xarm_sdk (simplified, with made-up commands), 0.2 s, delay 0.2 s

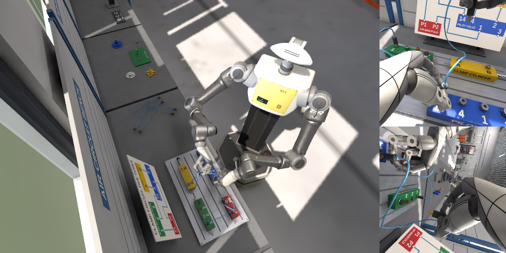R 694 -188 231, 85 -7 -52, 9 100 2, 1, tips 18 39 122, 20 63 124, 7 49 67, -11 47 60. L 615 -111 85, -12 -65 -75, -99 15 3, 0, tips 18 -41 122, 19 -66 124, 7 -48 67, -11 -47 60. Base. Camera 1115 -16 1406, -48 -26 -84, -48 87 0
right.set_servo_cartesian([694.3, -187.6, 231.4, 177.8, 58.5, 172.8])
right.set_gripper_position(7)
right.move_thumb(17.8, 38.8, 121.6)
right.move_index(19.5, 62.8, 123.5)
right.move_middle(6.9, 48.9, 67.3)
right.move_ring(-10.9, 46.6, 60.1)
left.set_servo_cartesian([615.1, -110.7, 84.9, 177.5, -41.5, -96.9])
left.set_gripper_position(0)
left.move_thumb(18.2, -41.4, 122.0)
left.move_index(19.2, -65.7, 123.9)
left.move_middle(6.6, -48.4, 67.3)
left.move_ring(-11.1, -47.2, 60.0)
base.move(0.0, 0.0, 0.0)

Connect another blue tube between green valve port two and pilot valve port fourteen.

right.set_servo_cartesian([693.9, -187.6, 231.2, 177.7, 58.5, 172.7])
right.set_gripper_position(0)
right.move_thumb(19.7, 51.4, 115.8)
right.move_index(20.8, 53.2, 119.3)
right.move_middle(6.9, 48.9, 67.4)
right.move_ring(-10.9, 46.5, 60.2)
left.set_servo_cartesian([614.1, -111.3, 73.4, 177.4, -41.6, -96.8])
left.set_gripper_position(4)
left.move_thumb(25.0, -68.8, 105.3)
left.move_index(23.3, -41.3, 109.7)
left.move_middle(6.7, -47.6, 67.9)
left.move_ring(-11.0, -47.3, 60.0)
base.move(0.0, -0.2, 0.0)
